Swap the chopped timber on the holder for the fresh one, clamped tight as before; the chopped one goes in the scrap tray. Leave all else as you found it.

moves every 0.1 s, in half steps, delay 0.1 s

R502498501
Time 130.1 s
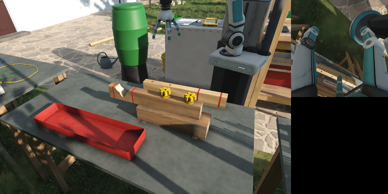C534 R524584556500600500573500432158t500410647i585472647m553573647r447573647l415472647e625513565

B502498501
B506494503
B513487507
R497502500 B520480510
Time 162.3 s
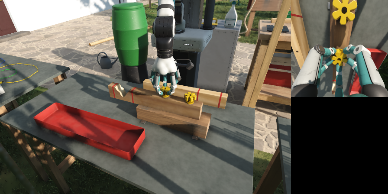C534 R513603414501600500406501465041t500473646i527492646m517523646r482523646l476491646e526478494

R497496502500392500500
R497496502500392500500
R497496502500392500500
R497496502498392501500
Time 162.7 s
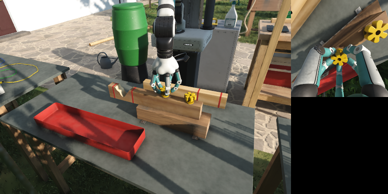C534 R513603414501600500460501408041t500473646i528491646m517523646r483523646l476491646e526478494

R496496500498392501500
R497496499500392500500
R497496499500392500500
R496496500498392501500
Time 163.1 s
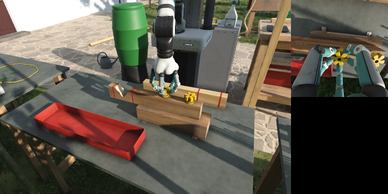C534 R513603414500600501537501407041t500473646i528491646m518523646r483523646l477491646e526478494

R496496500498392501500
R497496499500392500500
R497496499500392500500
R498496501498392501500i485504494m489488493r511488493l510506495
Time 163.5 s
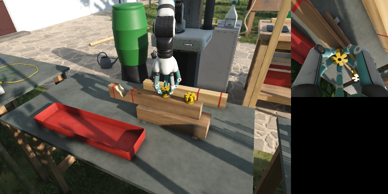C534 R513603414500600501592500462041t500473646i528491646m518523646r484523646l477492646e526478494

R498496501497392499500
R498496501500392500500t500507497i490503496m493492496r507492496l507503497
R498496501500392500500t500502499i498501499m499498499r502498499l502501499
R498496501498392501500t500499500i501500500m501500500r500499500l500499500
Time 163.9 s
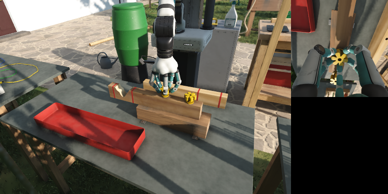C534 R513603414500600501592500539041t500473646i528492646m518524646r483524647l476492646e526478494

R498496501497394499500r500500499l499500500
R498498501500408500500t500499500i500499500m501500500r500500499
R497498502500480500500t500498500i500499500l499500500
R499498503500558500500t500496500i503498500m502502500r499502500l496499500
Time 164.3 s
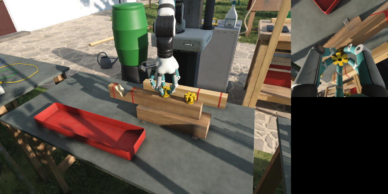C534 R513602414499600501547500588045t500472646i530491647m519526647r481526647l475491646e526478494

R499498503500600500500t500493500i506498500m503504499r497504500l491497500
R499498503500608500500i505498500m503505499l490496500
R498498504500608500500i503499500m501503500
R498498504500606500500m499500500r499501500l497499500
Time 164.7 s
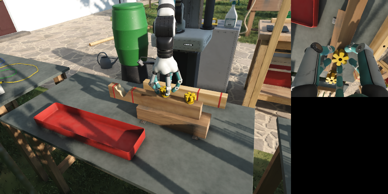C534 R513602414500600501593500537055t500465646i534489647m522529646r479529647l467489646e526478494

R499498503500606500500
R499498503500608500500m499499500
R499498503500608500500
R499498503500606500500t500499500
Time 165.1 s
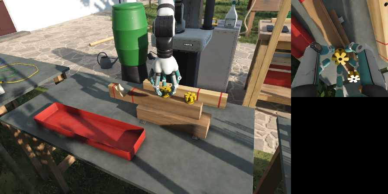C534 R513602414500600501587500451056t500465646i535489647m521529646r479529647l465489646e526478494

R499498503500606500500
R499498503500608500500
R499498503500608500500
R499498503500606500500
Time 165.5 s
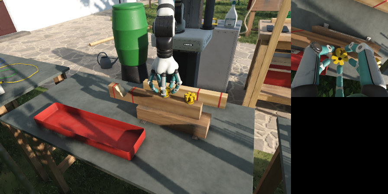C534 R513602414500600500535500406056t500464646i535489647m521529646r479529647l465489646e526478494

R499498503500606500500
R499498503500606500500
R499498503500608500500
R499498503500608500500
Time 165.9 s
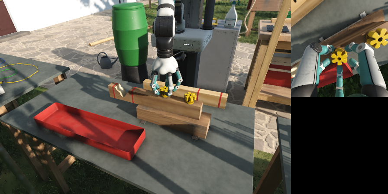C534 R513602414500600500450500414056t500464646i535489647m521529646r479529647l465489646e526478494

R499498503500606500500
R499498503500606500500t500501500i498500500m499499500r501499500l501500500
R499498503500608500500t500504500i495501500m497497500r503496500l504501500
R498498504498600501500
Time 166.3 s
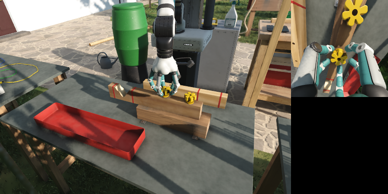C534 R513602414500600500406500466055t500464646i534489647m521529646r479529647l465489646e526478494

R498498504498562501500t500504500i495502500m497496500r503496500l504502500
R499496503500524500500t500504500i495502500m498496500r503496500l504502500
Rt500504500i495502500m498496500r503496500l504502500
Rt500504500i495502500m497496500r503496500l504501500
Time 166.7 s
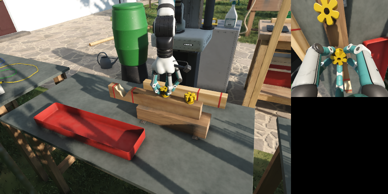C534 R513602414500600500400500504045t500469646i529491647m518525646r482525647l470490646e526478494

R499498503499492498500t500499500i500500499m497496500r500500499l504501500
R499498503499456498500i500500499m500501500r500500499l502500500
R499500503500416500500t500504499i492502497m497495498r505493497l505502498
R499500503498398501500t500509497i485504495m493490495r509488495l511504495
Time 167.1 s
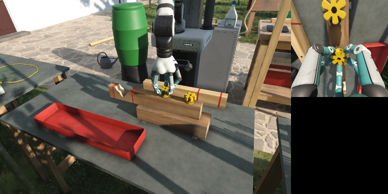C534 R513602414501600500402501482045t500469646i529491647m517524647r482525647l472490647e526478494

R499498503500394500500t500512496i481506492m490486493r511485493l515506493
R499498503500394500500m491487493
R499498503500394500500
R499498503500394500500l512508494
